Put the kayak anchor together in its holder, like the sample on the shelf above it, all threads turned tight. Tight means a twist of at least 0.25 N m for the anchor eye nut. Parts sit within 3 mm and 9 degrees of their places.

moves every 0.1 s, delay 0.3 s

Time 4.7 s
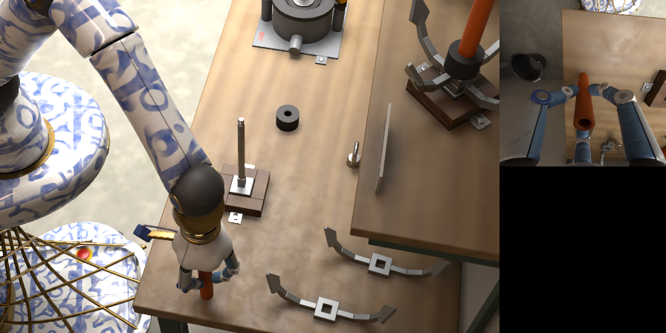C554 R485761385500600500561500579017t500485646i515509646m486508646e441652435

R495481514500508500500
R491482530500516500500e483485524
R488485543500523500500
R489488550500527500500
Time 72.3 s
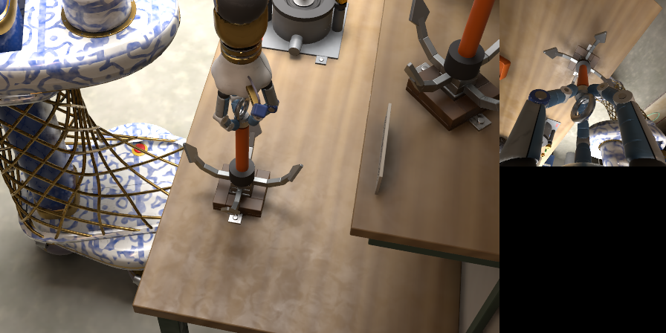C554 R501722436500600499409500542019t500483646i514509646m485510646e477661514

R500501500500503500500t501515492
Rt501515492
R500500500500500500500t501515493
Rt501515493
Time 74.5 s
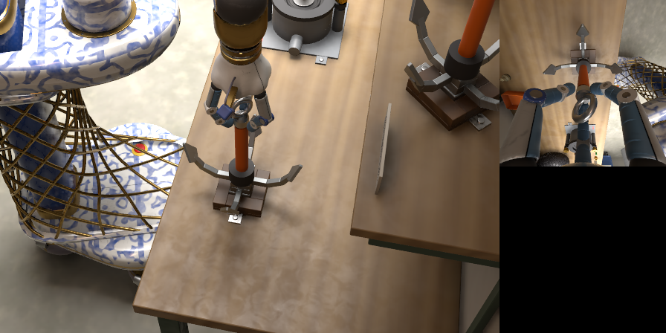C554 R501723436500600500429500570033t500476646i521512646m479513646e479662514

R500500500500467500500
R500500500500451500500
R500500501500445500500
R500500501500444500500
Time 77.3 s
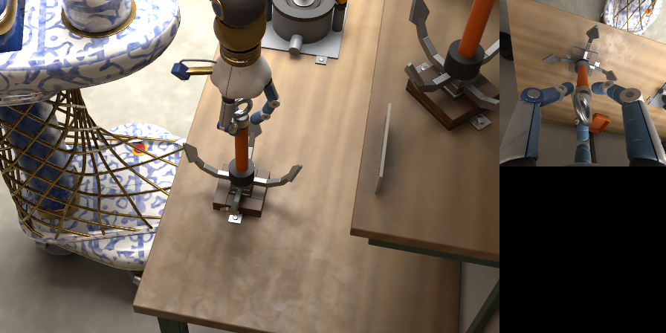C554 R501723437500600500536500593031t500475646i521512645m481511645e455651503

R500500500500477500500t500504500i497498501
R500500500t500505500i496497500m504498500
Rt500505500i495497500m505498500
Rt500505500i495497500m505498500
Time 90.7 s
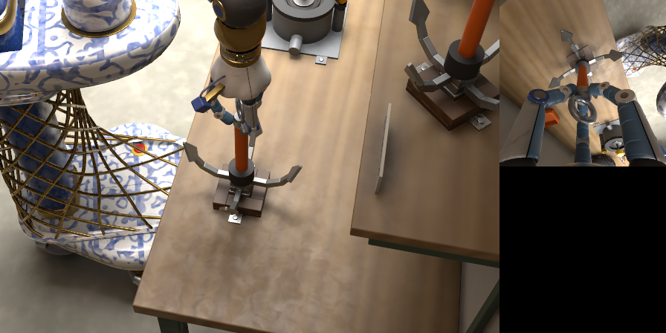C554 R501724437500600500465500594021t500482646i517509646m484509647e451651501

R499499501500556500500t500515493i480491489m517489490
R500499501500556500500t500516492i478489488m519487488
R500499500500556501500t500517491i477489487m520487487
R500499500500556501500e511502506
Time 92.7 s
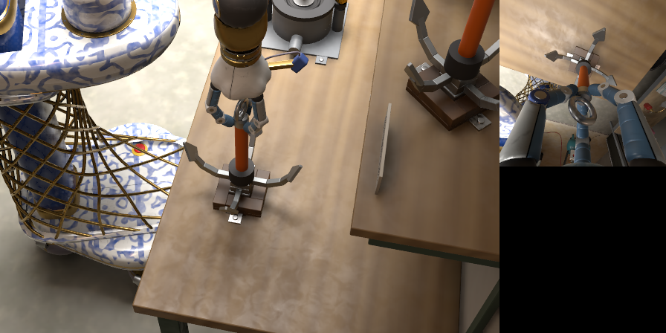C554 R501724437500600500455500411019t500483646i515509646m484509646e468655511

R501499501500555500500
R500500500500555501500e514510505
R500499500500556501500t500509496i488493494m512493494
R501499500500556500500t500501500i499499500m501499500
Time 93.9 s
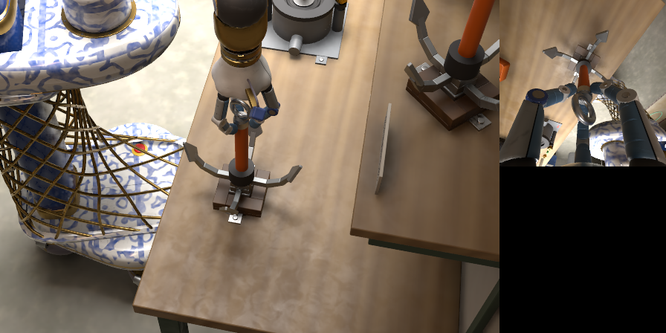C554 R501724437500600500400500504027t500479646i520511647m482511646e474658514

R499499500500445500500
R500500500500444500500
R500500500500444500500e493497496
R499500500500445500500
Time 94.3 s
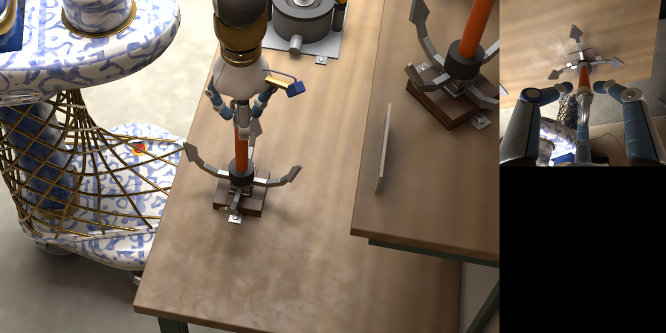C554 R501724437501600500430500429037t500474646i523513646m478513646e469655512

R500500500500445500500
R500499499500445500500
R500499500500445500500
R500500500501444500500
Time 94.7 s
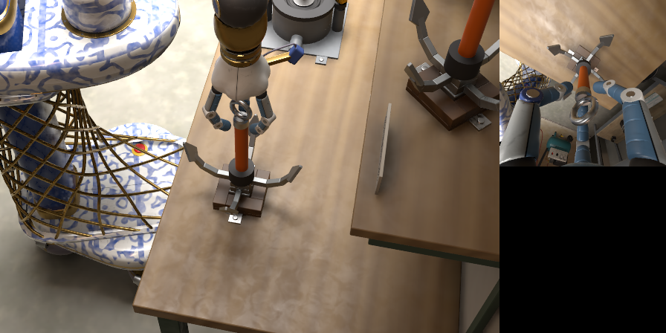C554 R501724437500600500495500400037t500474646i523513646m477514646e466654510

R500500500501444500500
R499499500500445499500
R499499500500445499500
R500500500500444500500
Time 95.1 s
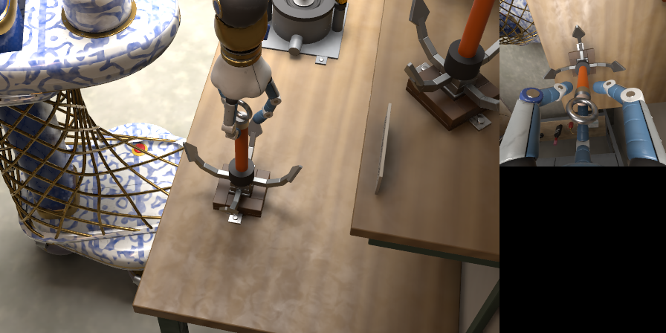C554 R501724437500600500578500437037t500474646i523513646m477514646e461653507

R500500499500444500500
R500500500500445500500
R500500500500445500500m500499500
R500500500500445500500t500504499i495497498m505497498
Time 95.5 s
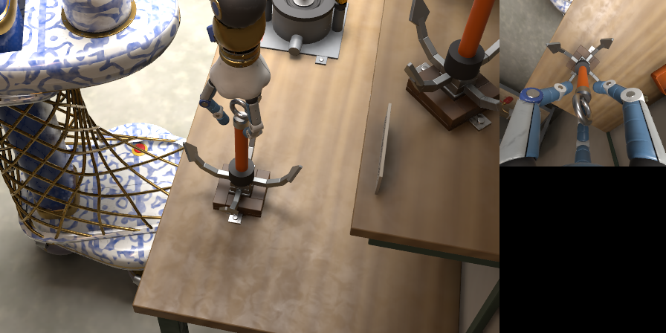C554 R501724437500600500600500505037t500474646i523513646m477514646e458652506

R500499500500444500500t500500501i500499500m500499500
R499499500500444499500t500504499i494497498m506497498
R500500500500445499500t500500501i501501501m499501501
R500500500500445500500t500505500i498499501m502499501
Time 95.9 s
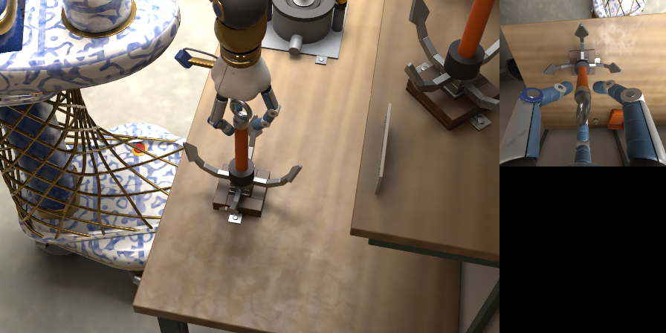C554 R501724437500600500555500583033t500476646i521512646m479512646e454651503

R500500500500455500500i499499502m501499502
R500500500500477500500t500505500i497498501m503498501
R499500500500494500500t500505500i496498500m504498500
Rt500505500i495497500m505497500
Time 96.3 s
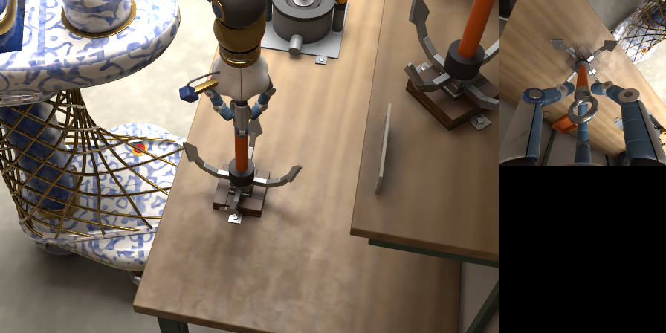C554 R501724437500600500485500599030t500477646i520512646m480512646e452651502

Rt500499500i495497500m501500500
R500500501500507500500t500504498i496498498m505497498
R500500501500520500500t500512494i487492492m514492492
R500500500500531500500t500520490i479488486m523487486
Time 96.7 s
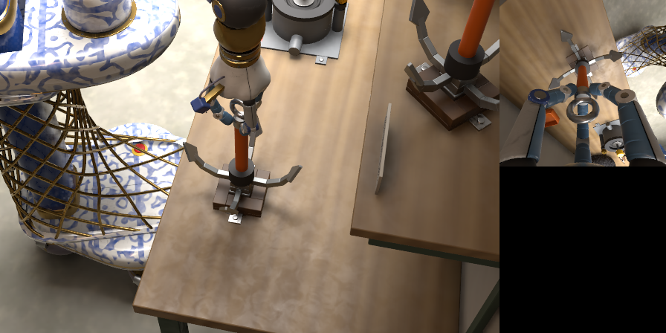C554 R501724437500600500465500594023t500481647i517510647m482510647e451651501

R500500500500535500500t500517492i481490489m518488489
R500499501500536500500t500517492i480490489m518487489
R500499501500535500500t500519490i478489486m520485486
R500499500500535500500t500521489i475488484m522484484
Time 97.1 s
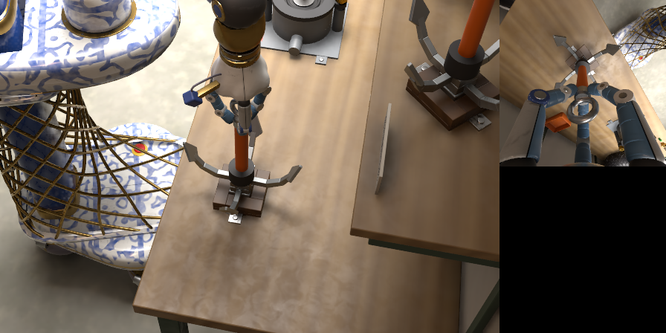C554 R501724437500600500491500600020t500482646i516508646m485510646e452651502

R500499500500535500500t500522488i474487482m523483483
R500499501500535501500i474487483
R500499501500535501500
R500499501500535500500
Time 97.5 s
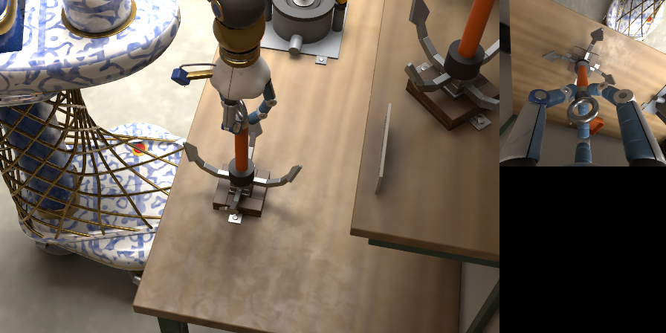C554 R501724437501600500543500590019t500483646i515508646m485510646e454651503

R500499500500536500500e507500505
R500499501500536500500
R501499501500535500500
R500499500500535500500
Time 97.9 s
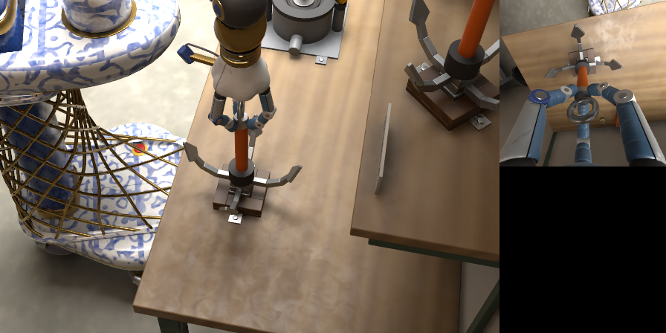C554 R501725437500600500586500551019t500483646i515508646m485510646e457651505

R500499500500535500500
R500499501500535500500
R500499501500535500500m523482484
R500499500500535500500
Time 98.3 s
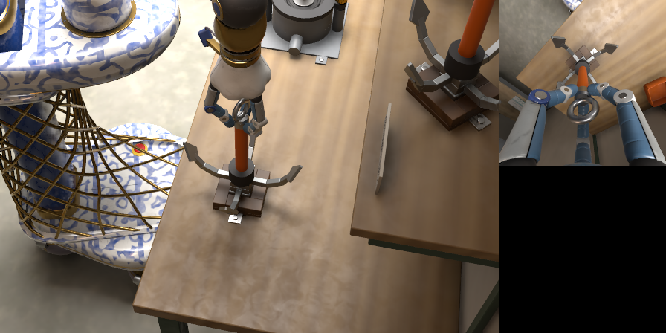C554 R501725437500600500600500500019t500483646i515508646m485510646e459652506

R501500500500535500500
R501500501500536500500
R500499501500536500500
R500499500500535500500
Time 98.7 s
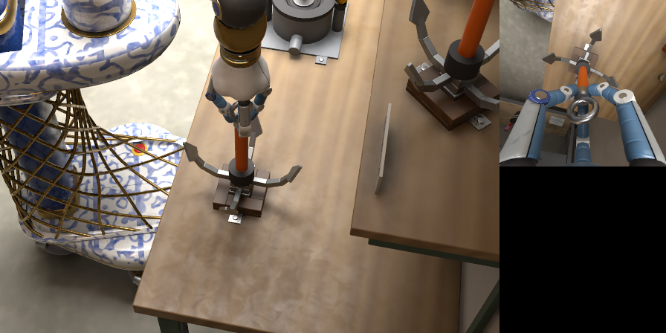C554 R501725437500600500586500450019t500483646i515508646m485509646e461652508

R500500500500535500500
R500500501500535500500
R501500501500535500500
R501500501500535500500
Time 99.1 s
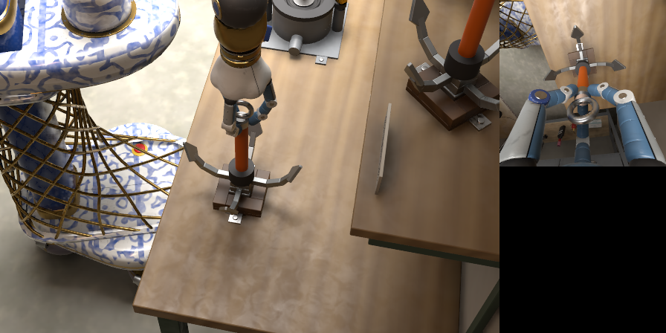C554 R501725437500600500549500413019t500483646i515509646m484509646e463653509

R500500501500535500500
R500500500500535500500
R500500500500535500500e510505503
R500500500500535500500
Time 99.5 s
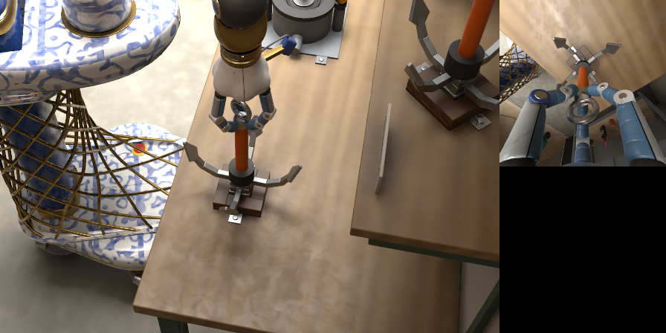C554 R501725437500600500498500400019t500483646i515509646m484509646e466654510

R501500501500535500500m523482483
R501500501500536500500
R500500500500536500500
R500500500500535500500
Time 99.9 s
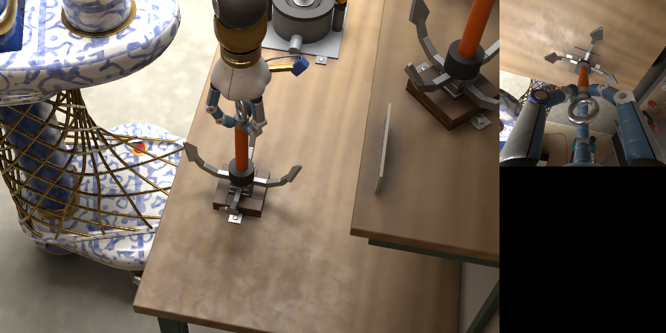C554 R501725437500600500448500415019t500483646i515509646m484509646e469656512

R500500500500535500500
R501500501500535500500
R501500501500535501500
R501500501500535500500m522480483
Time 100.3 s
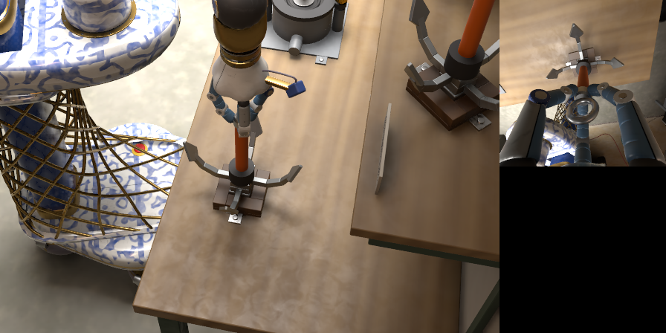C554 R501725437500600500412500453019t500483646i515508646m485509646e472657513

R500500500500536500500
R500500500500531500500i473490483m520478484
R500500500500495500500
Ri470492482m518477484
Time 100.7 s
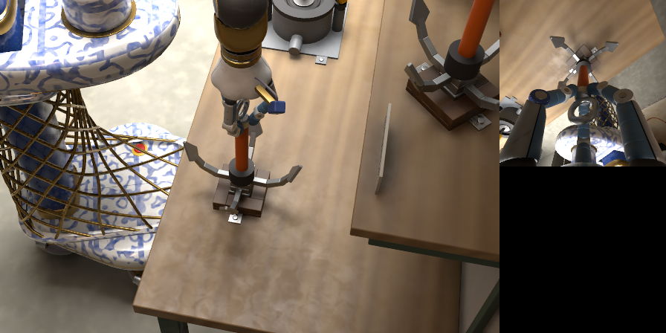C554 R501725437501600500400501504019t500483646i517506646m486511646e475659514

hold
hold
hold
R501500501500504500500
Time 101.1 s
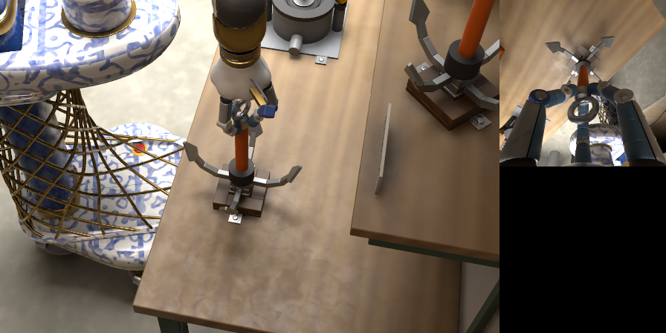C554 R500725437501600500400501506019t500483646i516507646m485509646e474658514

R501500501500507500500m522480483
R501500501500509500500
R500500500500509500500i471490482
R500500500500509500500m521479482
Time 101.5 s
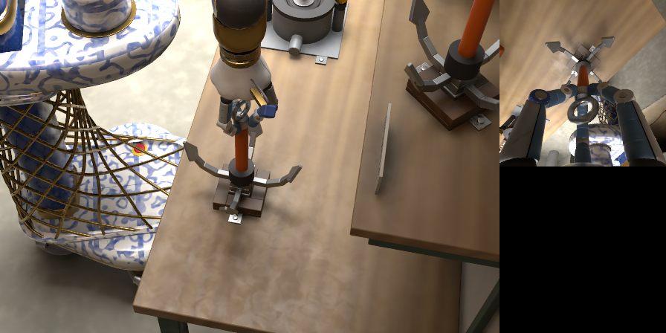C554 R501725437500600500400500508019t500483646i516508646m484508646e474659514

R501500500500509500500i470491481m521478482
R501500501500509500500
R501500501500508500500
R500500500500507500500
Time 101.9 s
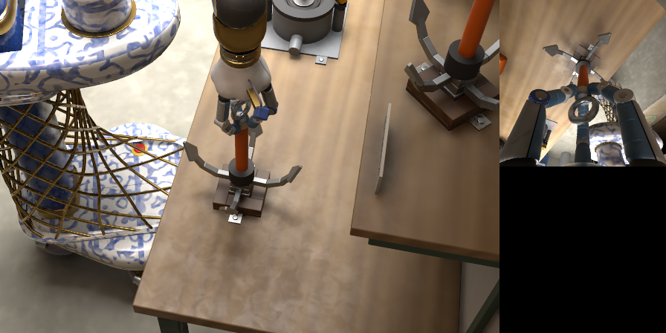C554 R501725437500600500402500520019t500483646i517507646m485509646e475659514

R500500500500505500500i469493481
R500499501500504500500t501520489m523487485
R499499501500503500500t500510494i476488483m520504493
R500498501500503500500i479490486m519505495
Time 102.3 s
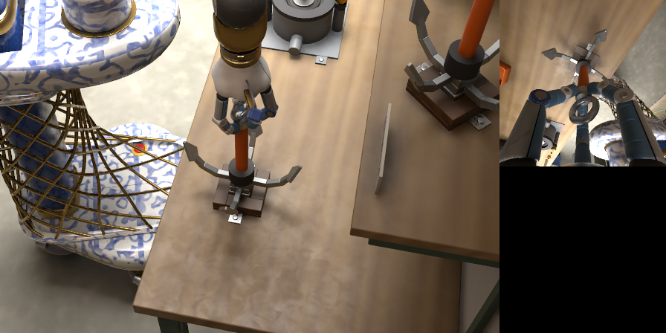C554 R501725437500600500405501531016t500487645i516509646m484497643e476660514

R499498501501503500500i482488487m522501490
R499500501501505500500t500507497i484487487
R500500500500507500500t500487508i508502505m497514506
R500500501500505500500t500492507i504500504m501512506
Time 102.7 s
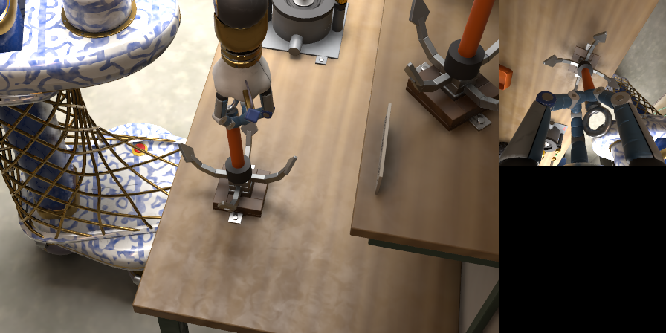C554 R501725437500600499406501535000t500498639i505507642m489494641e476660515

R500500501t500494507
Rt500500503i498500502m504505502
Rt500493501i503504501m497504501
Rt500487500i509508501m490507500
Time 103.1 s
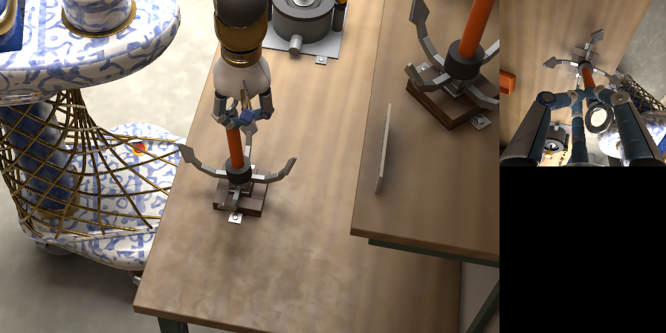C554 R501725437500600499409500542005t500493644i510505645m488500645e476660515

Rt500484500i514511500m485510500
Ri514511500m489506500
Ri510509499m495503500
Ri506507499
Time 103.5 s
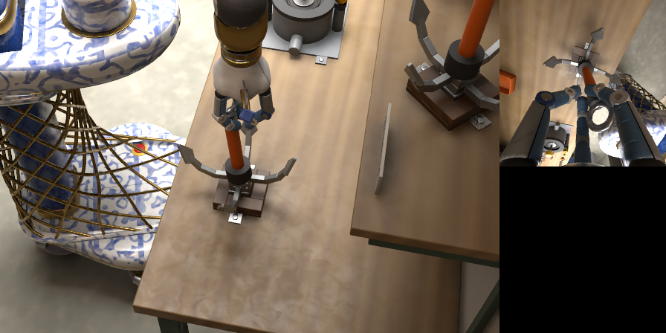C554 R501725437500600500409500542013t500485647i513506646m488507647e476660515

Ri502504499m501499500
Ri497498501
Ri495495501
Ri494495501
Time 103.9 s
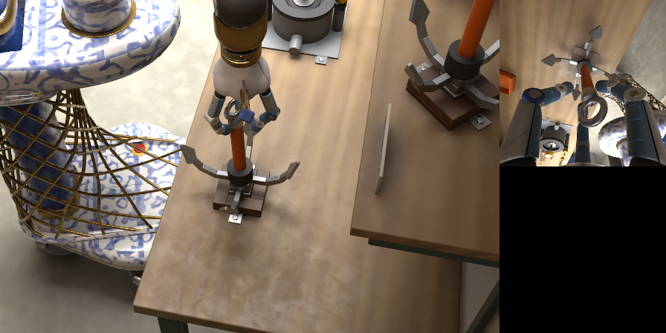C554 R501725437500600500409500542039t500475647i527516646m477513647e476660515

hold
hold
hold
Rt500499500i501500500m499501500
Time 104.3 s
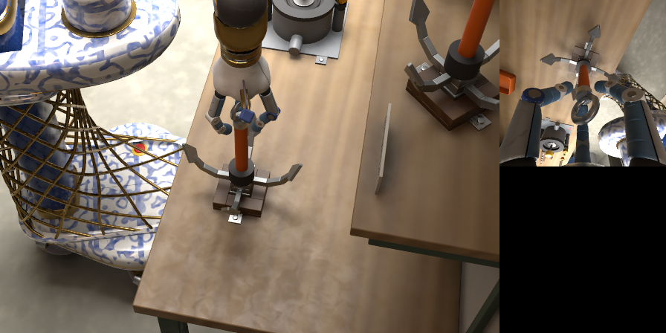C554 R501725437500600500409500542036t500474647i524514647m478512647e476660515

hold
R500500500500496500500
R500500500500478500500
R500499500500459500500
R499499499500450500500
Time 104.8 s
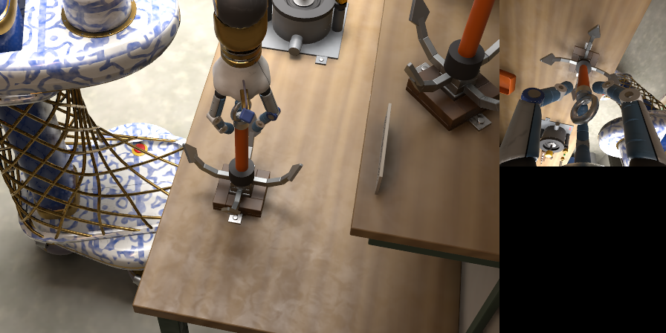C554 R501725437500600500409500541036t500474647i522513647m478513647e476660515

R499499499500448500500
R500499500500448500500
R500499500500448499500
R499500499500448499500
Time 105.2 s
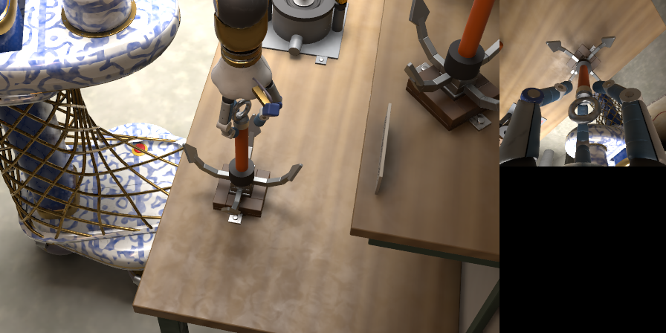C554 R501725437500600500402500482036t500474647i523513647m477513647e472657513

R499500500500448500500
R500499500500448500500
R500499500500448500500
R500500499500447500500
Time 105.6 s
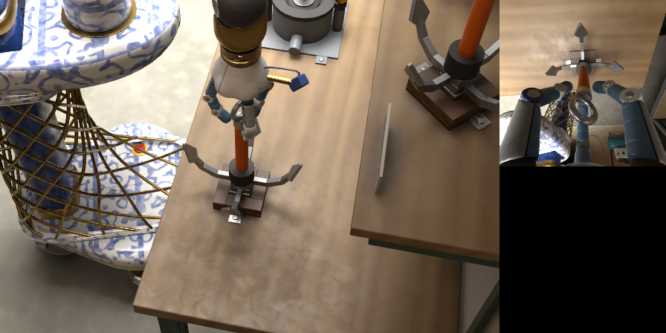C554 R501725437500600500435500424036t500474647i523513647m477513647e468655511

R500500500500447500500
R500500500500448500500
R500499500500448500500
R500499500500448500500
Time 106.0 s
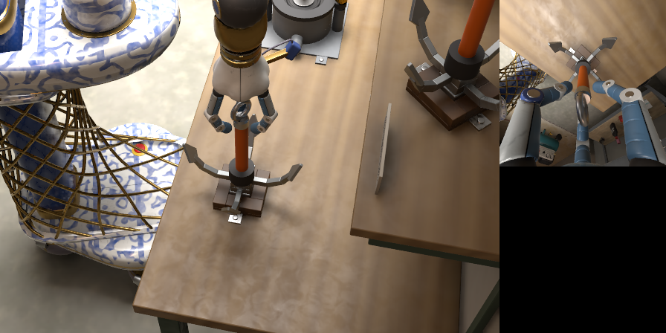C554 R501725437500600500508500400036t500474647i523513647m477513647e465653509

R500500500500448500500
R499500500500448500500
R499500500500448500500
R500500500501448500500
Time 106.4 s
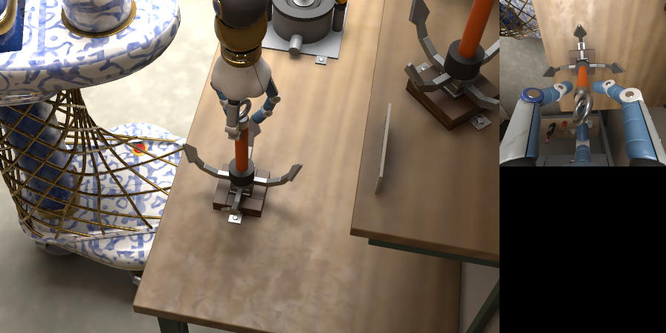C554 R501724437500600499576500435036t500474647i523513647m477513647e461652508

R500500500500448500500
R500500500500448500500
R500499500500448500500t500502499i499499499m501499499
R500499500500448500500i499500500m501499500
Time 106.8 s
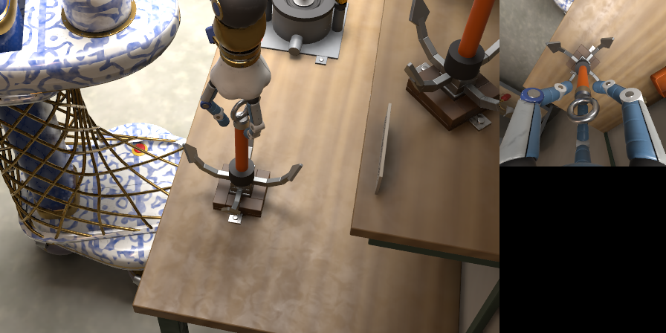C554 R501725437500600500598500518036t500474647i523513647m477513647e457651505

R500500500500447500500t500501500i499500500
R500500500500447500500
R500500500500448500500t500502500i498499500m502499500
R500500500500448500500t500505500i496497500m504498500
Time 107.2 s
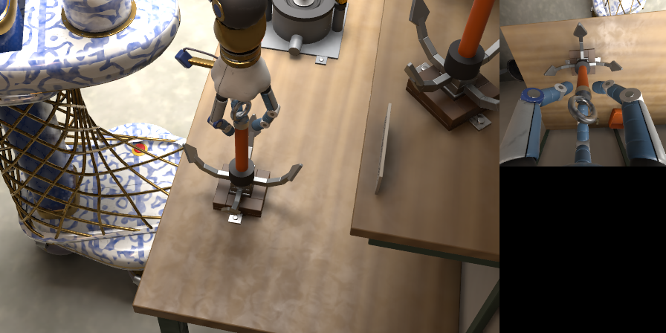C554 R501725437500600500565500576035t500475646i522512646m478513646e454651503

R499500500500451500500t500505500i496497500m504498500
R499500500500470500500t500505500i496497500m504498500
R500499500500490500500t500505500i495497500m504497500
Rt500505500i495498500m505497500
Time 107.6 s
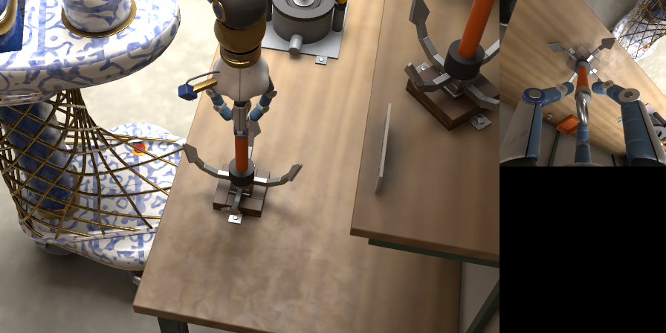C554 R501725437500600500483500598029t500478647i520511647m480511647e451651501

R500500500500500500500t500500499i495498500m500500499
Rt500507497i492496496m508495496
Rt500513493i484491490m517490490
Rt500517492i481489487m521488488
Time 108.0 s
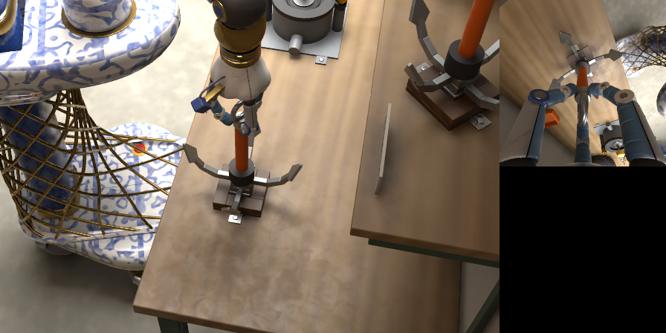C554 R501724437500600500466500594022t500481648i516509647m482510648e451651501

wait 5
R500499500500503500500
R500499500500507500500
R500499500500508500500
R500499500500508500500
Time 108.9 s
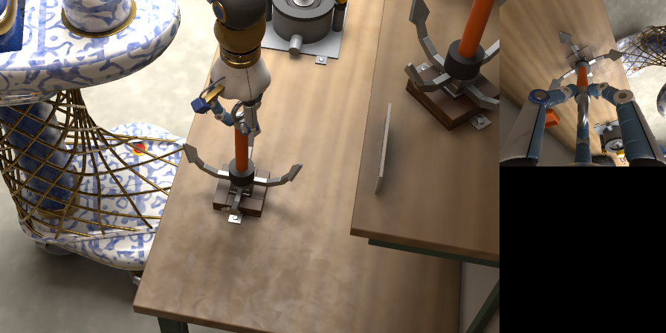C554 R501725437500600500466500594019t500483646i515508646m484510646e451651501

R500499500500509500500t500516491i479490487m519485487
R500499500500509500500t500518490i476489485m522483485
R500499500500508500500t500520489i473489483m524481483
R500499501499508500500t500521489i472489482m525479482
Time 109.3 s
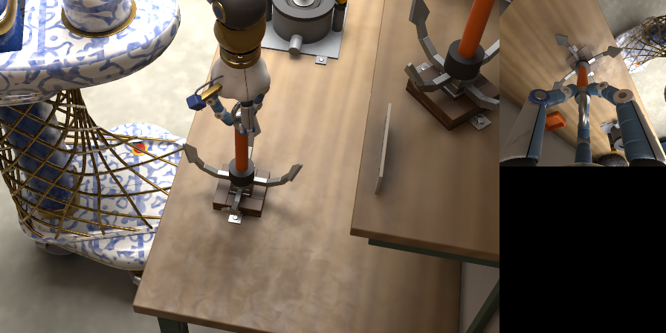C554 R501725437500600500479500598019t500483646i516507646m485511646e451651501

R500499501499508500500m524479481
R500499500500508500500i472491482m524478481
R500499500500508500500
R500499500500509500500i472492482m523477481
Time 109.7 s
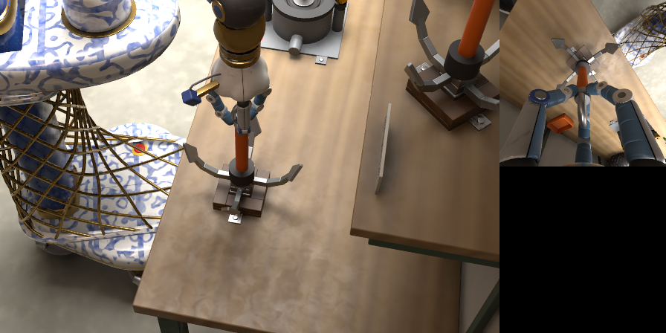C554 R501725437500600499491501600019t500483646i515505646m485512646e451651502

R500499500500509500500
R501499500500508500500i471494482m522475481
R501499500500506500500
R500499500500504500500i470496482m521474481
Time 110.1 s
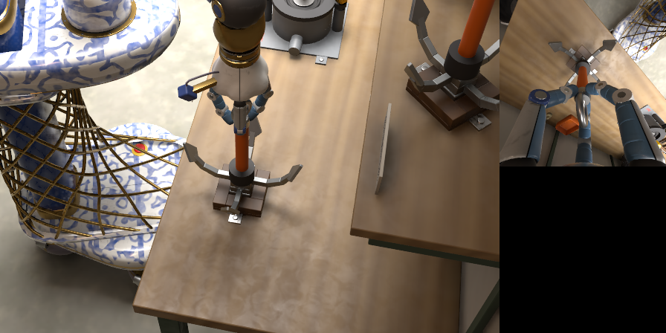C554 R501725437500600499503501600019t500484646i516504646m486513646e452651502

R500499501500503500500
R500499501500503500500t500519489i469496482m525479481
R500499501500504500500
R500499500500504500500i468497482m526481481
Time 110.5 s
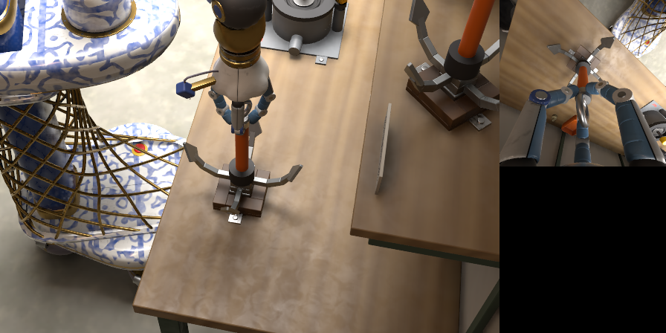C554 R501725437500600499509501600018t500484646i516504646m483508646e452651502

R500499500500503500500
R501499500500503500500
R501499501500504500500t500519490i468498482
R500499501500504500500
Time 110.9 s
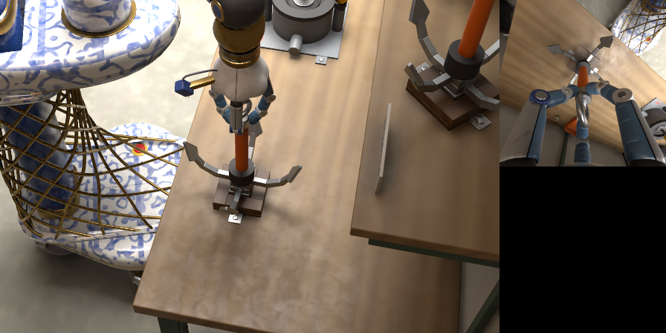C554 R501725437500600499513501599018t500484645i516504646m483509646e452651502

R500499501500504500500t500518490i467499481
hold
R500499500500503500500
R500499500500504500500i466500481m525478480
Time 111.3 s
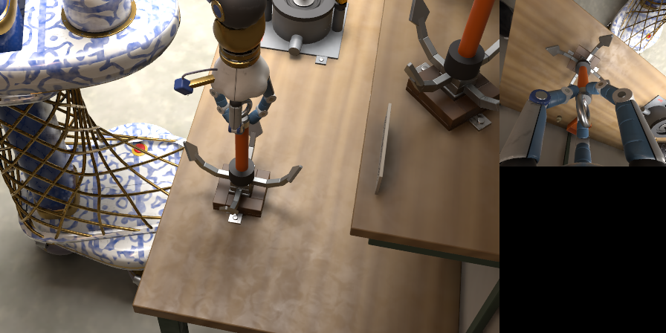C554 R501725437500600499518500598018t500485645i516504646m483510646e452651502

R500499500500504501500
R500499500500504501500
R501499500500504500500
R501499501500504500500i470492482m526479480
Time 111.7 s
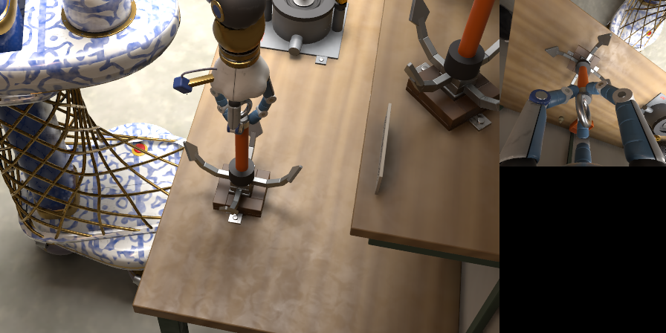C554 R501725437500600500521500598018t500485645i516505646m483510646e452651502

R500499501500506500500i473489482
R499499500500508500500t500516491i495479492m517496490
R499500499500508500500t500510495i505485500m510500496
R500500500500508500500t500504499i511490505m503504502
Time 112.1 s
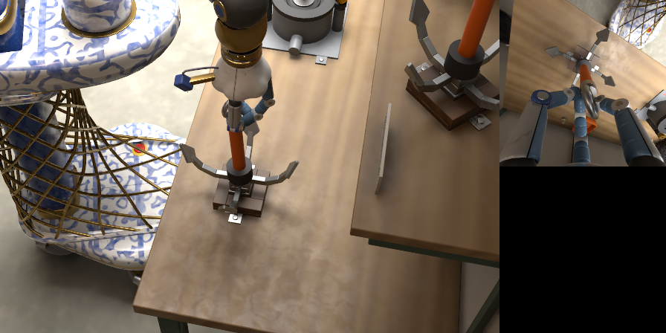C554 R501725437500600500527500596005t500490643i491513636m494497639e453651502

R499500500500508500500t500505499i508490503
R499500500500508500500t500507497i502490499m506502499
R499500500500508500500t500506497i499492498m505502499e504500503
R500500500500508500500t500508496i495491496m508500497
